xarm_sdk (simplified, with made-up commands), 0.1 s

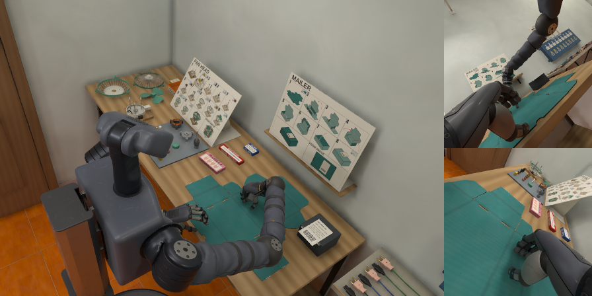R 582 42 20, -1 -2 -100, 0 100 -2, 31, tips 15 24 124, 21 70 125, 4 70 126, -12 71 122, -28 73 109. L 330 39 48, 67 -37 -64, -56 31 -77, 46, tips 15 -16 124, 21 -78 125, 4 -77 125, -12 -78 122, -28 -80 109. Base. Camera -190 -647 1211, 49 57 -66, 81 -58 9
right.set_servo_cartesian([581.8, 42.1, 20.3, -178.6, -0.3, 180.0])
right.set_gripper_position(274)
right.move_thumb(15.1, 23.9, 124.0)
right.move_index(20.9, 69.8, 125.1)
right.move_middle(4.1, 69.8, 125.8)
right.move_ring(-12.4, 70.7, 121.7)
right.move_little(-27.6, 72.9, 109.3)
left.set_servo_cartesian([330.3, 38.6, 47.6, -129.9, 0.2, -118.6])
left.set_gripper_position(411)
left.move_thumb(14.6, -16.0, 124.1)
left.move_index(20.9, -77.8, 125.1)
left.move_middle(4.1, -77.2, 124.8)
left.move_ring(-12.4, -78.3, 121.7)
left.move_little(-27.6, -80.0, 109.5)
base.move(0.0, 0.0, 0.0)

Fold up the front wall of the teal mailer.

right.set_servo_cartesian([581.8, 42.9, 10.4, -178.6, -0.2, 180.0])
right.set_gripper_position(275)
right.move_thumb(15.2, 23.3, 124.1)
right.move_index(20.9, 70.0, 125.1)
right.move_ring(-12.4, 71.5, 121.7)
right.move_little(-27.6, 72.9, 109.1)
left.set_servo_cartesian([330.3, 38.4, 47.8, -129.9, 0.2, -118.6])
left.set_gripper_position(415)
left.move_thumb(14.7, -15.7, 124.1)
left.move_index(20.9, -78.0, 125.1)
left.move_middle(4.1, -77.4, 124.8)
left.move_ring(-12.4, -78.1, 121.6)
left.move_little(-27.6, -79.9, 109.5)
